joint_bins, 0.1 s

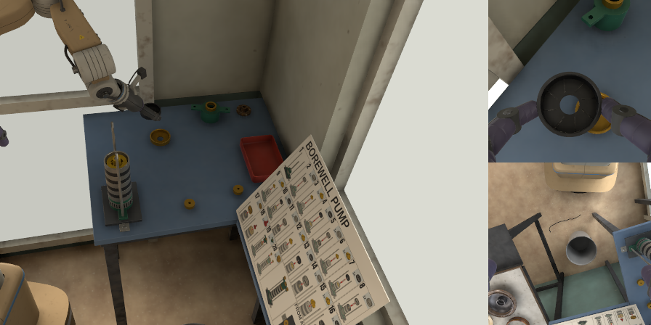R joints 169 -16 -143 66 -51 96 79, 339 -66 443, 0 0 -100, 0 100 0, 126, tips 0 -74 146, 0 74 147. L joints 112 45 -127 104 -79 -28 -65, 464 483 93, 36 50 -79, 83 -56 2, 51, tips 0 34 146, 0 -34 146. Torso joints 418. Base. Camera 714 -536 1080, 2 67 -75, 99 9 11

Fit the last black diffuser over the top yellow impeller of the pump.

128 127 127 127 129 130 128 255 128 128 128 128 128 128 145 119 116 150 130 135 145 74 128 128 128 128 128 128 127 128 128 128
